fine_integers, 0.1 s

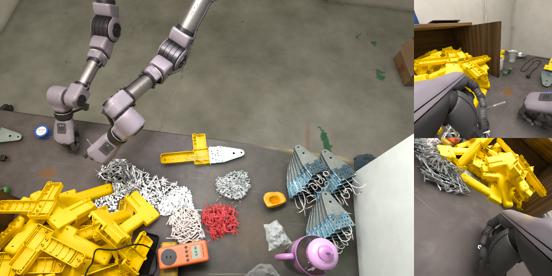R 659 -124 5, 0 0 -100, 93 36 0, 0, tips 16 37 109, 21 53 109, 5 43 70, -11 41 62, -27 39 57. L 689 36 164, -6 -50 -86, -98 19 -4, 0, tips 16 -39 108, 21 -51 109, 5 -44 65, -12 -42 57, -28 -40 52. Base. Camera 906 531 1132, -40 -15 -91, -40 91 3
65894,-12394,531,17703,25935,-57,0,1553,3705,10860,2139,5295,10930,500,4343,6968,-1148,4113,6238,-2729,3851,5657,68911,3648,16422,17198,-20975,5064,0,1556,-3932,10788,2126,-5148,10915,500,-4396,6499,-1166,-4184,5695,-2762,-3963,5180,0,0,0

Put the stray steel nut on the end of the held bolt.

66060,-11466,497,17527,26063,-68,50,1538,3852,10805,2144,5106,10857,500,4343,6978,-1151,4110,6202,-2731,3848,5620,68924,3625,16439,17191,-20969,5078,0,1627,-4141,10757,2126,-4750,10621,500,-4396,6577,-1144,-4112,5763,-2740,-3971,5173,20,14,-133
